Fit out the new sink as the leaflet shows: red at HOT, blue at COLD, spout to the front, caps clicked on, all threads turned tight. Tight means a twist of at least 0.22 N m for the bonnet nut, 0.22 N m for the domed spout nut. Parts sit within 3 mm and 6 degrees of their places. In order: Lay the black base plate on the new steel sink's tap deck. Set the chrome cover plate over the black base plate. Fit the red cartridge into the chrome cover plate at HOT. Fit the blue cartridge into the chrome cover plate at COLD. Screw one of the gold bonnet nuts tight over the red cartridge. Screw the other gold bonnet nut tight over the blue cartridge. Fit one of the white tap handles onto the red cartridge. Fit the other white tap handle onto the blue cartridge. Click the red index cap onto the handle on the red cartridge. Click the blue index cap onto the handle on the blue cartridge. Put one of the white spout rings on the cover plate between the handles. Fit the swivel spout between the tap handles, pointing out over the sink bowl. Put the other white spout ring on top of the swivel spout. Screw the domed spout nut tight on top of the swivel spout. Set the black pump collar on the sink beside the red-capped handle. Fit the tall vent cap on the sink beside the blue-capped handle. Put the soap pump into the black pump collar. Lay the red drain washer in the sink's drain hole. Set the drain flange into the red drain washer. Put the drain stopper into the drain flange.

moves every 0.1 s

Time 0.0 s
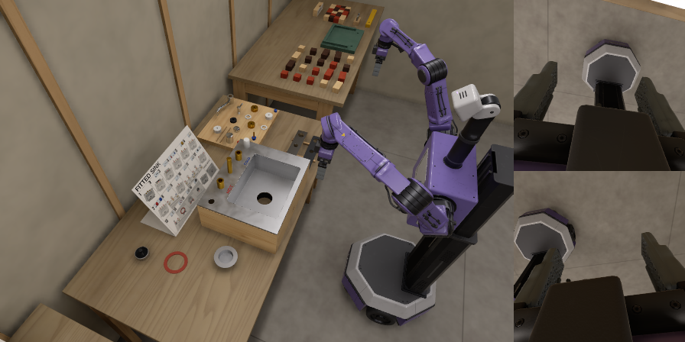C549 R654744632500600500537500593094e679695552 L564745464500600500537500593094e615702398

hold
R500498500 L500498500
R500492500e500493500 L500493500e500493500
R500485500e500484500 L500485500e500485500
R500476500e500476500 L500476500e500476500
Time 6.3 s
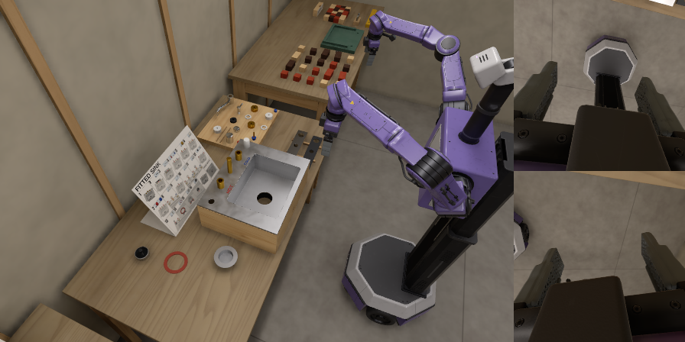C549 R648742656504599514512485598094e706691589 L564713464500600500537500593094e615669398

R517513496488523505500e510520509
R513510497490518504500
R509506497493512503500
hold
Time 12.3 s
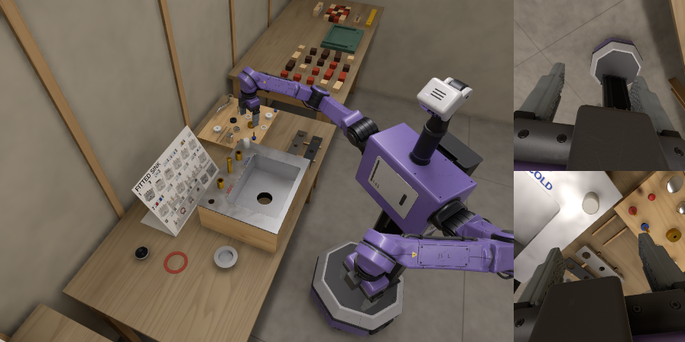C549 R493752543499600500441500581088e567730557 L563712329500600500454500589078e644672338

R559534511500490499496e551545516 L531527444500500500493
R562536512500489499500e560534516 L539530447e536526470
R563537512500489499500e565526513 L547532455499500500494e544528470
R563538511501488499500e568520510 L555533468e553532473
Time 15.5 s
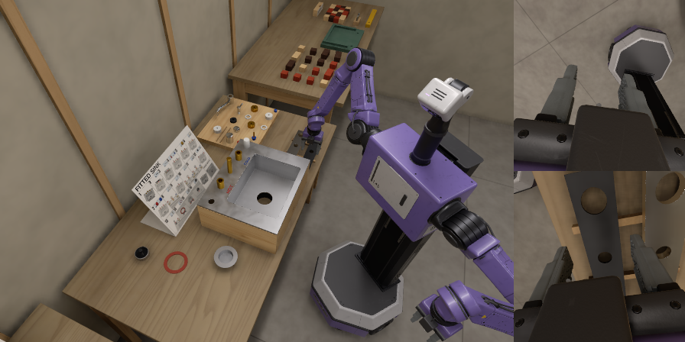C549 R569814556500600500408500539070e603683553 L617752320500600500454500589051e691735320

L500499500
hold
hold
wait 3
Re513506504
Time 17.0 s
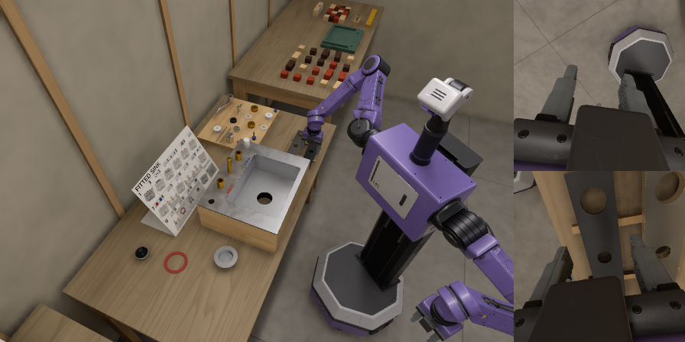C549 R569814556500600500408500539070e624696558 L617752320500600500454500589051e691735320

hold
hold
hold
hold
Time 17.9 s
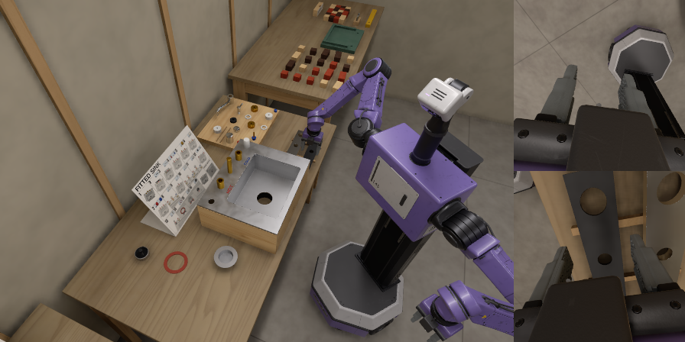C549 R569817556500600500408500539070e624699559 L617752320500600500454500589051e691735320

R500528501500501499500
R500527501
R500523501
R500516500
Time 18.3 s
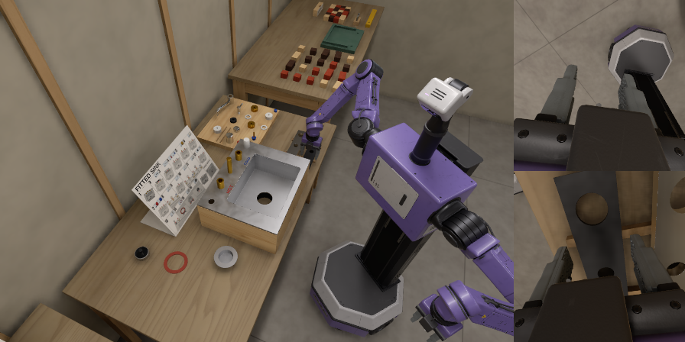C549 R569825556501600500408501540070e618703562 L617752320500600500454500589051e691735320

hold
hold
hold
hold
R500500500500500500460
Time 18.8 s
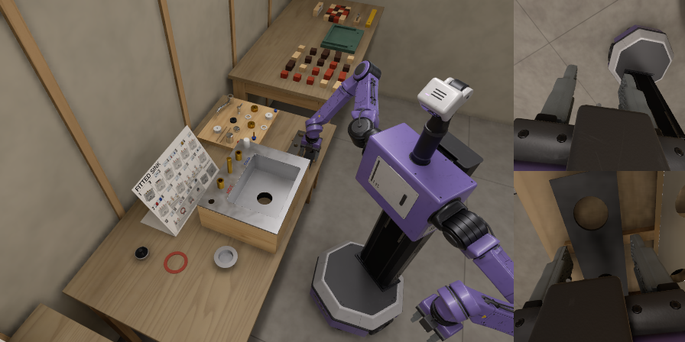C549 R568827556500600500408500540070e617704563 L617752320500600500454500589051e691735320

R500500500500500500460
R500500500500500500460
R500500500500500500490
R499493501500500500490
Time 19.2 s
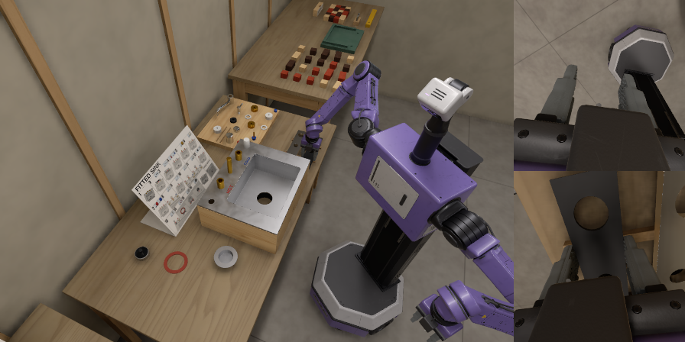C549 R568827556501600500408501540055e617704563 L617752320500600500454500589051e691735320

R498482502500500500490
R490469505
R478458509e508481491
R466452514e502484493
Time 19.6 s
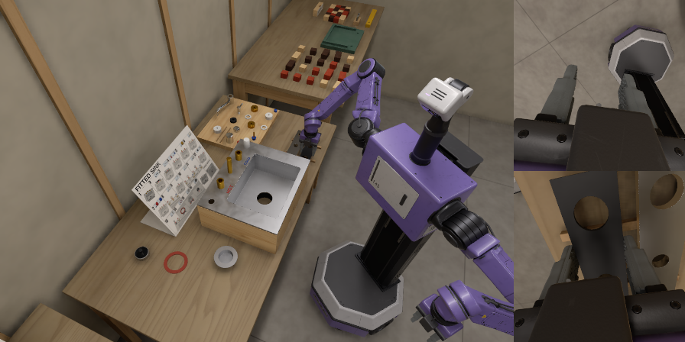C549 R566820557500600500408500540055e620701561 L617752320500600500454500589051e691735320

R459449518e498487495
R455448520e495491498
R455447521e492492499
R457446519e490494500
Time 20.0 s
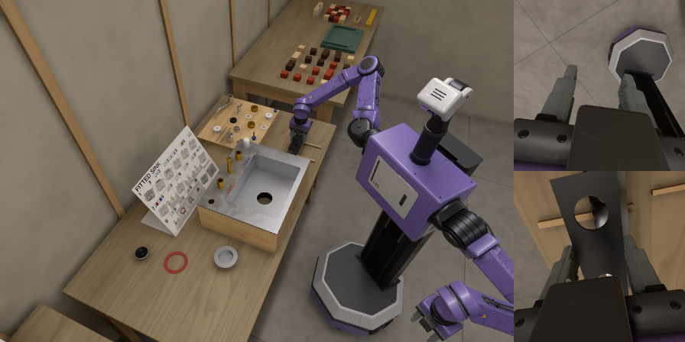C549 R551801564501600500408501540055e619697559 L617752320500600500454500589051e691735320

R461446517e490492499
R468451511e492492498
R477460504e495492497
R480468491e494493498
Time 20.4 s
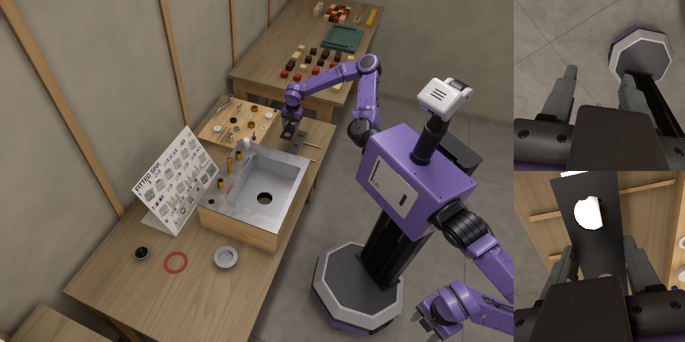C549 R541786567501600500408501540055e616694559 L617752320500600500454500589051e691735320

R477472477e490494499
R470474463e482496501
R464475453e475498503
R460476448e469501504
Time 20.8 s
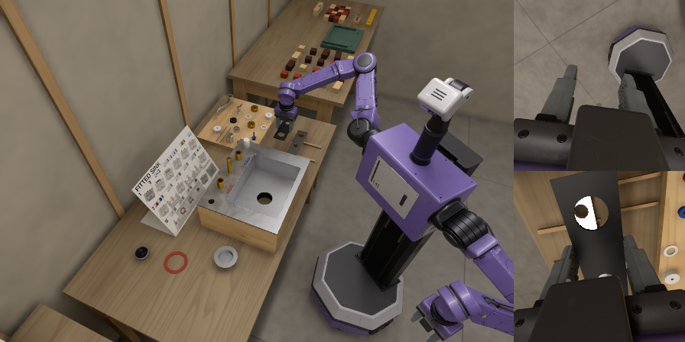C549 R532778556501600500408501540055e611693559 L617752320500600500454500589051e692735320

R459477446e464505505
R458478445e460507504
R458479445e456509503
R458480444e452512501
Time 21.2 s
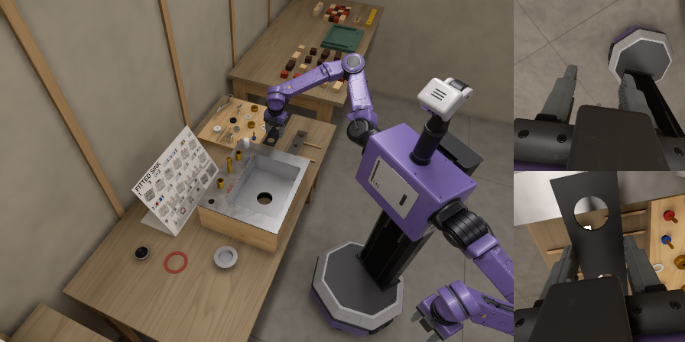C549 R518770538501600500408501540055e598694560 L617752320500600500454500589051e691735320

R458481444e448522501
R458481444e445538502
R457481444e441556501
R457482445e433573493
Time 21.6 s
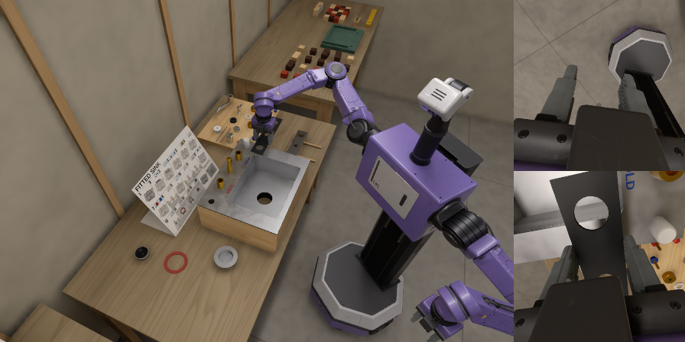C549 R505764520501600500408501540055e581704560 L617752320500600500454500589051e691735320

R457483445500500501500
R456485444e427576466
R456486441e431554454
R457488439500500501500e438529448
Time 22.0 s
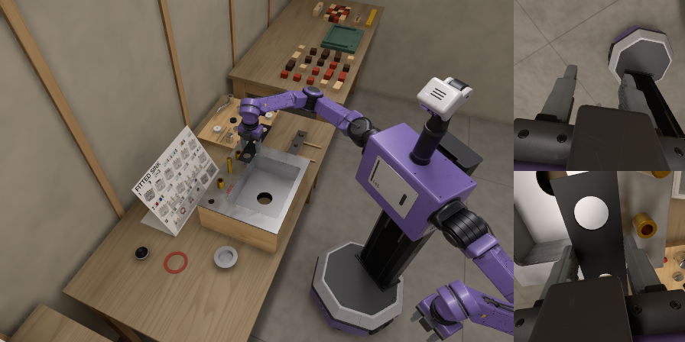C549 R492760503501600499408501540055e559728552 L616752320500600500455500589051e691735320

R458491441e448508449
R464498450e461498457
R473506465e475495470
R483510480e487497483
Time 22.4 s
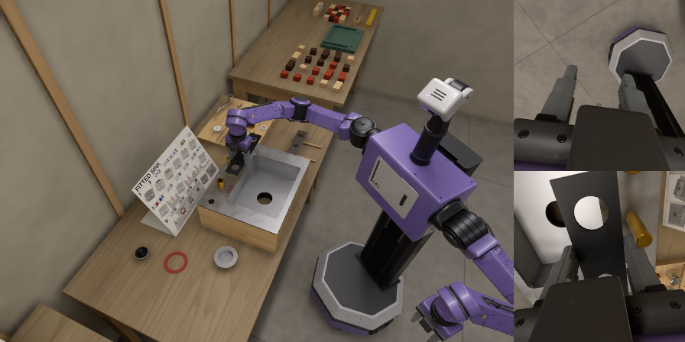C549 R481760487501600500408501540055e544730537 L617752320500600500454500589051e692735320

R492508491
hold
hold
hold
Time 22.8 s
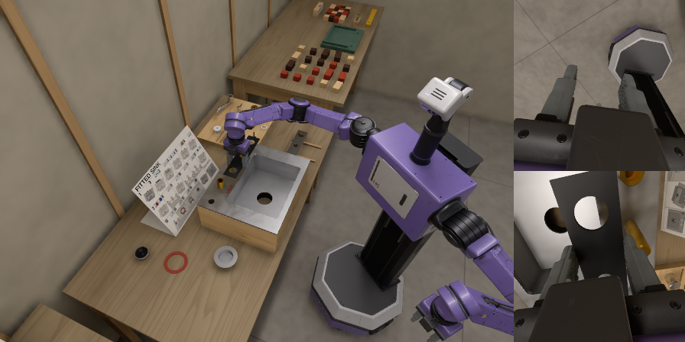C549 R480761485500600500408500540055e543730535 L617752320500600500454500589051e692735320

R490501501
R480502502
R470503503
R467503502501500500500
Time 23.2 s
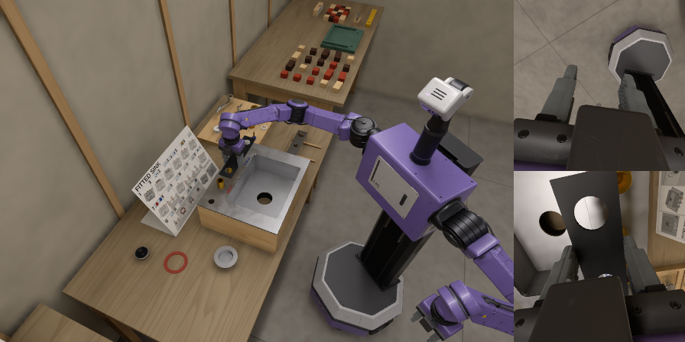C549 R474762486501600500408501540055e541730532 L617752320500600500454500589051e692735320

R468503502
R473503502
R482503502
R490505501
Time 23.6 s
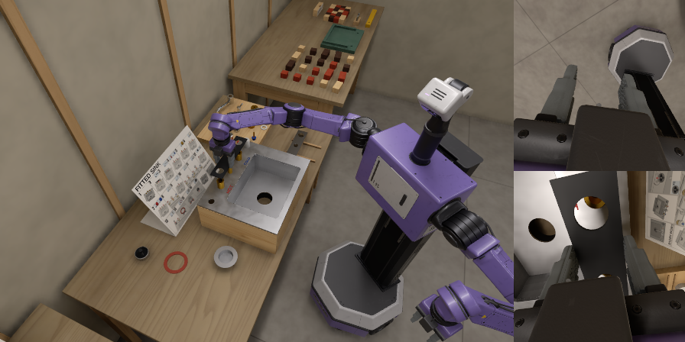C549 R466763486501600500408501540055e537729524 L616752320500600500454500589051e692735320

R496506501
R499506500
R500506500
R500506500
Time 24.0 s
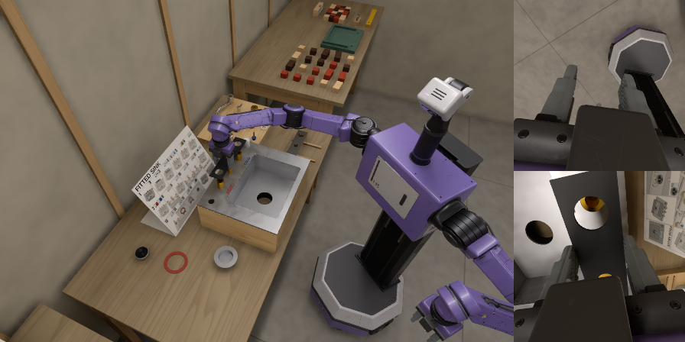C549 R465765486500600501408500540055e537729524 L617752320500600500454500589051e692735320

R500507500
R500508500
R500515500
R500522500
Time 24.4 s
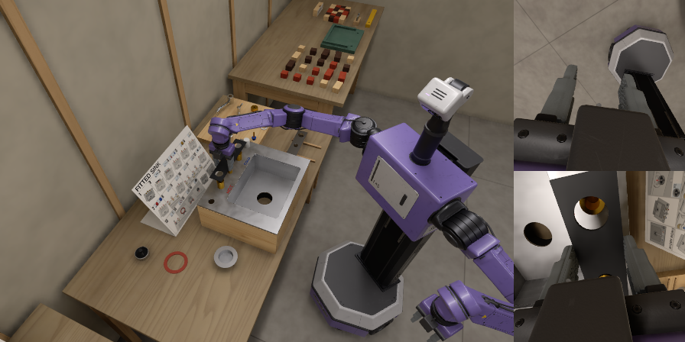C549 R465768486500600501408500540055e537731524 L617752320500600500454500589051e692735320

R500529501
R500529501
R500524501
R500516500
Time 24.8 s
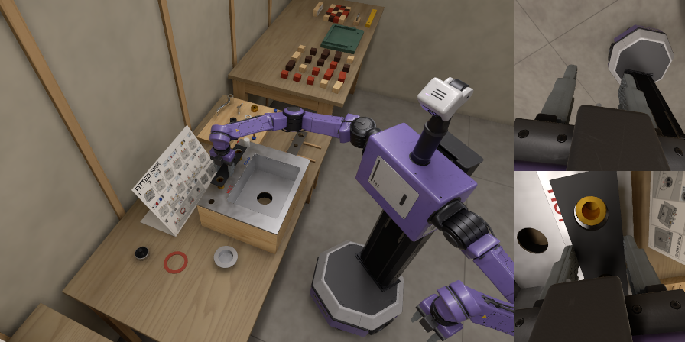C549 R465777486500600501408500540055e538735525 L617752320500600500454500589051e692735320

R500510500
R500509500
R500513500
R500519500
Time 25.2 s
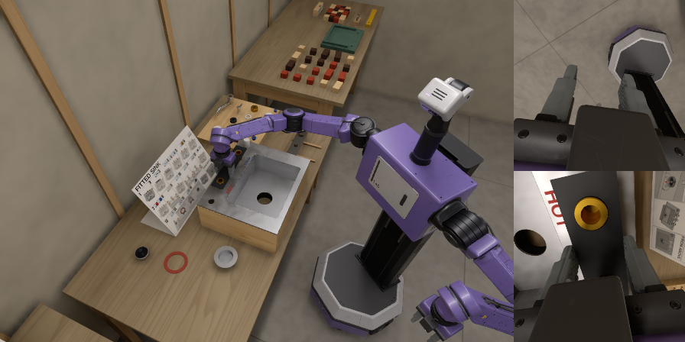C549 R465780486501600502408500539055e538736525 L617752320500600500454500589051e692735320

R500523500
R500525500
R500519501
R500512500
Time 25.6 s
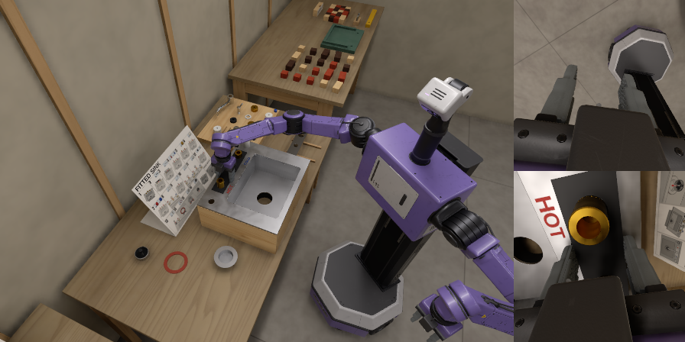C549 R465787486500600500408500540055e539739525 L616752320500600500454500589051e692735320

hold
hold
hold
hold
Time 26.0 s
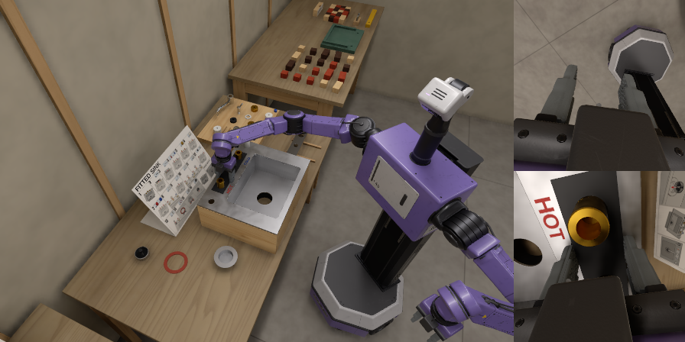C549 R465787486499600499408500540055e539739526 L617752320500600500454500589051e692735320

hold
hold
R500503501502500499515
hold
hold
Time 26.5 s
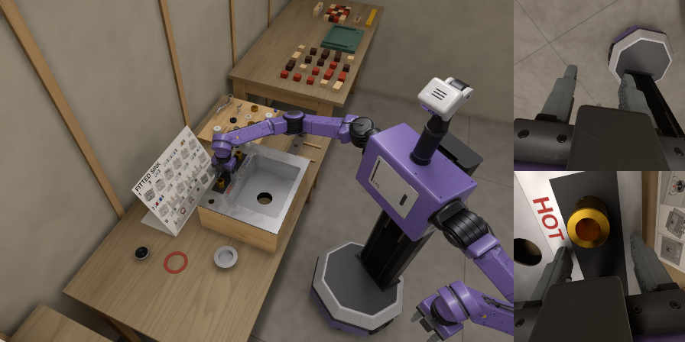C549 R465788486500600500408500540070e539740525 L617752320500600500454500589051e692735320

R500501500
R501493500
R501479501500500500500
R503461504
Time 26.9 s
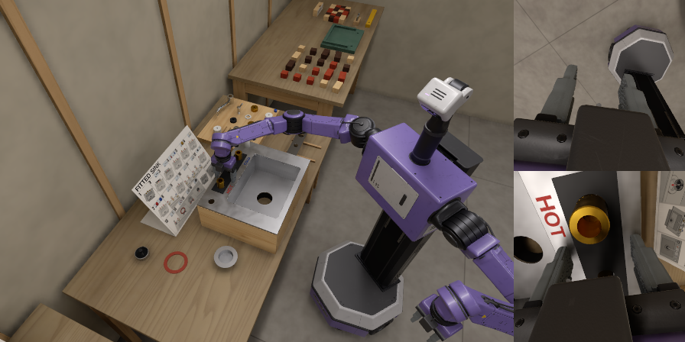C549 R465786486500600501408500540070e539739525 L617752320500600500454500589051e692735320

R507445508
R515440514
R523442521
R531453530e521485534
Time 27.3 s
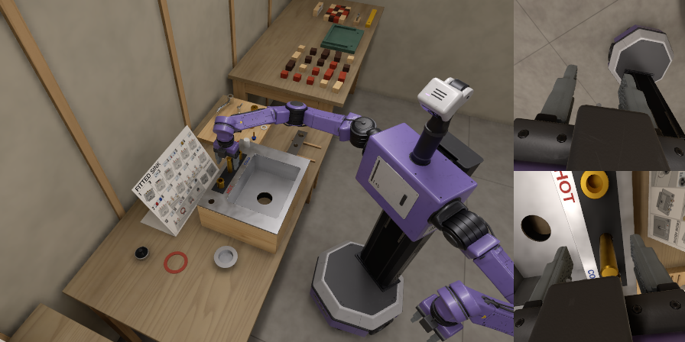C549 R470767491499600501408499540070e540731530 L617752320500600500454500589051e692735320

R539465539 L500500501
R545479545
R549492549
R550503549
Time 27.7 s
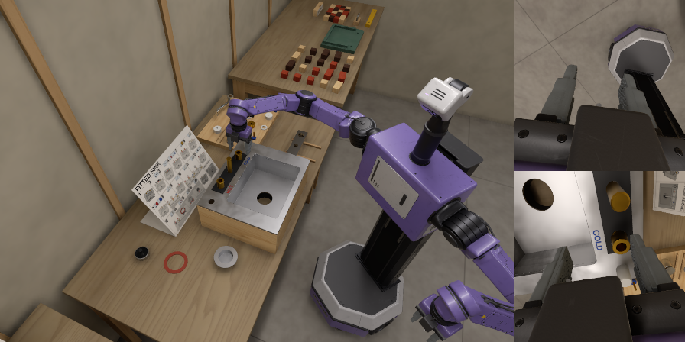C549 R483760505499600500408499540070e551728545 L617752320500600500454500589051e692735320

R551512549
R550518548
R550523548
R549526547
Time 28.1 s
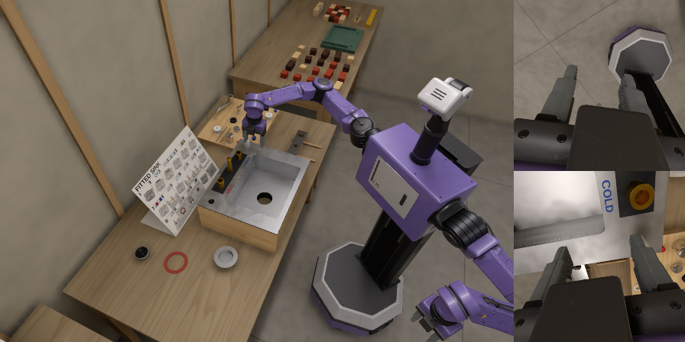C549 R498766521499600501408499540070e570722559 L617752320500600500454500589051e692735320

R548528547
R547530546499499499500
R546531545
R546533545e556489507
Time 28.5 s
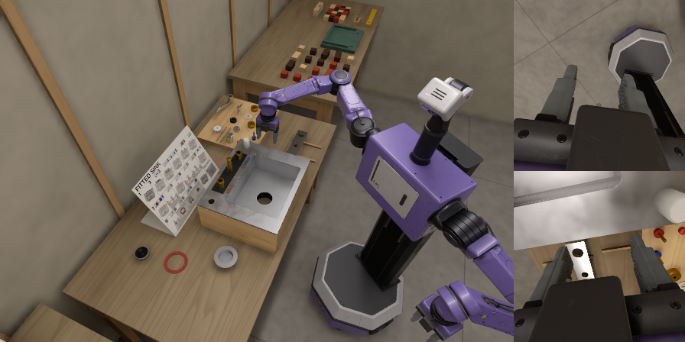C549 R513775536500600500408500539070e589717565 L617752320500600500454500589051e692735320

R545533544e552489503
R545534544
R545534544
R544535544
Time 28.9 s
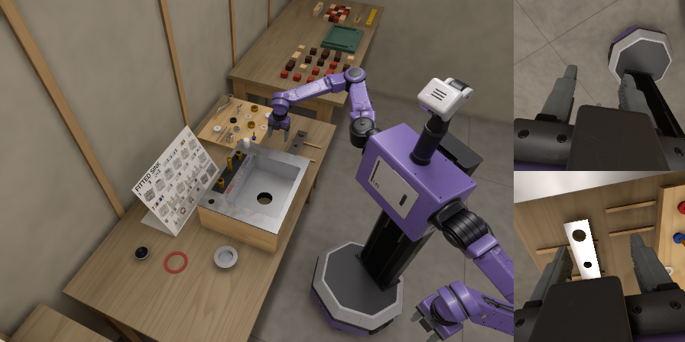C549 R527786550500600500408500539070e606714566 L617752320500600500454500589051e692735320

R544536544
R543537543e536500494
R543538542e532502494
R541541540e528502494
